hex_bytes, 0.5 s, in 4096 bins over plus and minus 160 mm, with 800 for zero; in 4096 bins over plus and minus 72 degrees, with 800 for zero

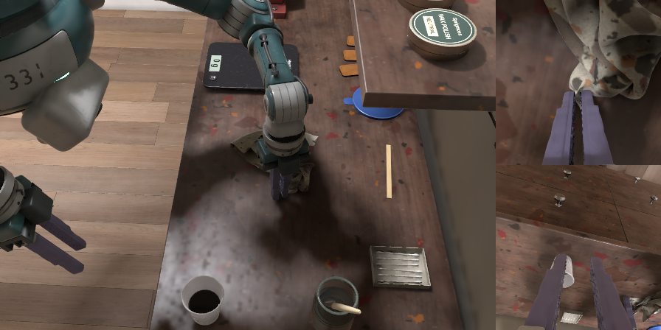R -247 625 371, 38 93 5, -12 0 99, 26. L 53 769 590, 0 100 1, 94 0 33, 7. Camera 790, -1 76 65, 100 1 0

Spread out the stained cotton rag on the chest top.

800800800800800800ABE80A7BD78B800800800F44
